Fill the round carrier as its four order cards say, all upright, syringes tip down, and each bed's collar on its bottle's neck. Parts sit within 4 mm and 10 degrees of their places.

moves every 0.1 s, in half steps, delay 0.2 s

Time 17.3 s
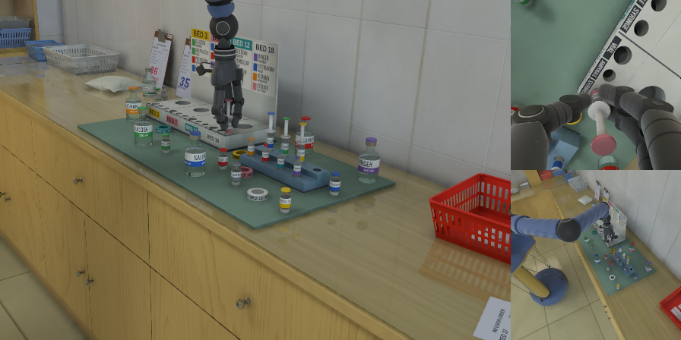C520 R476613654504600503537496593012t500481676i515513677m485519679e450488552

R502484502
R508470502
R522454499500502502500
R534440493498506504500i500501500e496476510
R545438477496508504500e490454512
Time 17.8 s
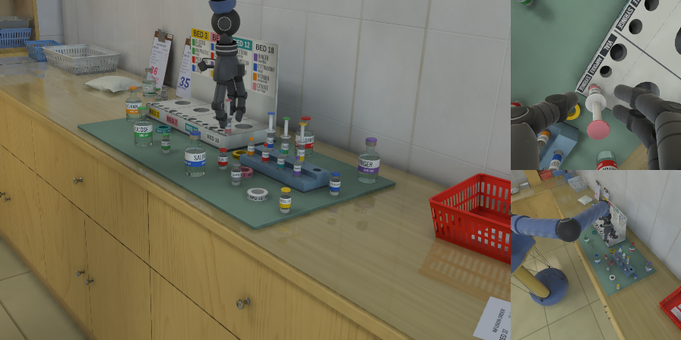C520 R478610655504600503537496593047t500464677i515533678m485534678e450487552

R549444463496508504500e488458502
R554448446498510504500e480444497
R560452430498512502500e474436491
R564456420500514500500e477452481
R564464416500514498500e481470475
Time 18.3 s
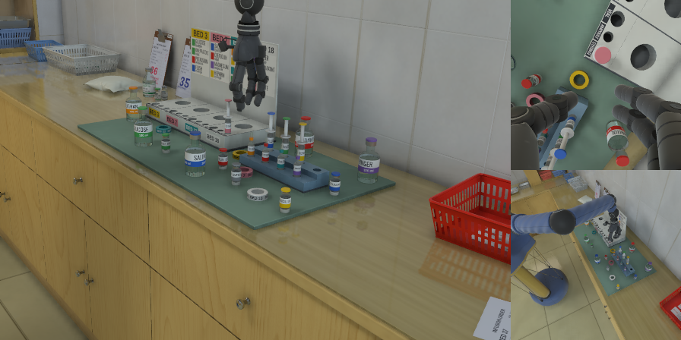C520 R492595645500600500545500589048t500464677i515534678m485534678e446475552

R560476414500512498500
R556486416500512500500
R554494422500510500500
R546504429498508498500
R531508449498506498500
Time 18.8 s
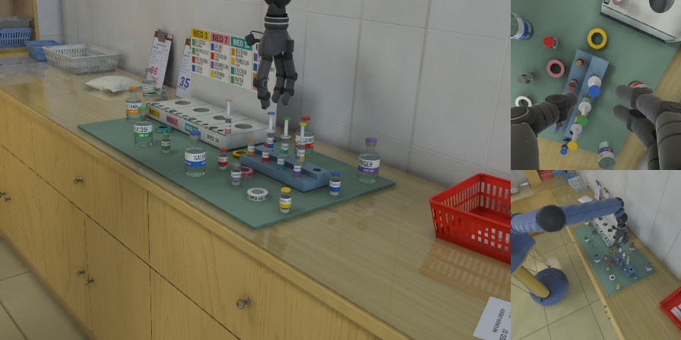C520 R509589623499600501556500583048t500464677i515534678m485534678e439465545

R517506470500504498500
R506502486
hold
hold
R496520498t500502500i500498500m500498500
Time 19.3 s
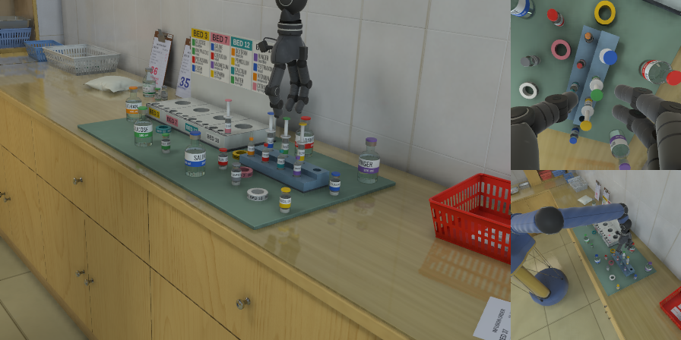C520 R516591613500600500559500581048t500464677i515534678m485534678e438465542

R498546498t500505500i500495500m500495500
R498570500i500495500m500495500
R498580498t500505500i500495500m500495500
R498568498t500505500i500495500m500495500
R496546500t500505500i500495500m500495500
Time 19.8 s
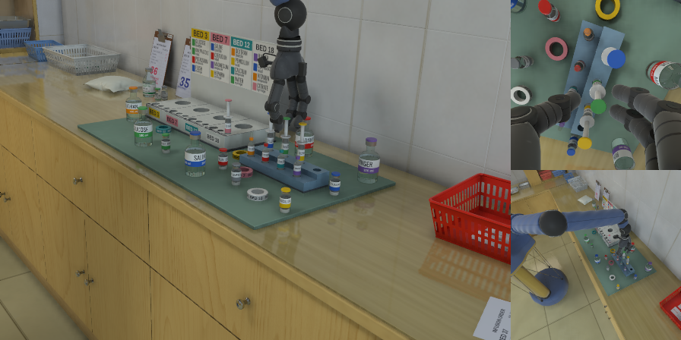C520 R516603613500600500559500581039t500469677i515530678m485530678e441469543

R496526498t500505500i500495500m500495500
R496512498t500505500i500495500m500495500
Rt500505500i500495500m500495500
Rt500505500i500495500m500495500
R498498500t500505500i500495500m500495500
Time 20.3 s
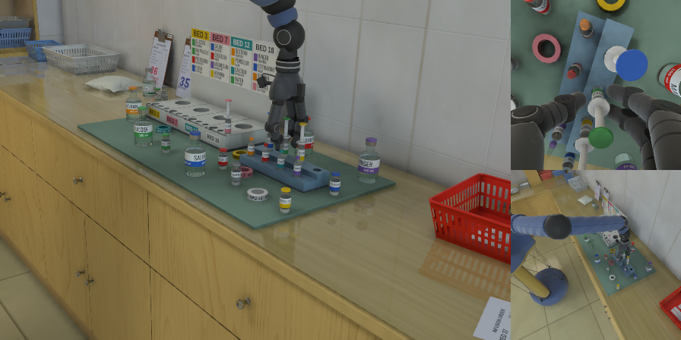C520 R516613613500600500559500581024t500477676i515523678m485522678e443475544

Rt500505500i500495500m500495500
Rt500505500i500495500m500494500
Rt500505500i500495500m500494500
Rt500505500i500495500m500494500
Rt500499500i500494500m500499500
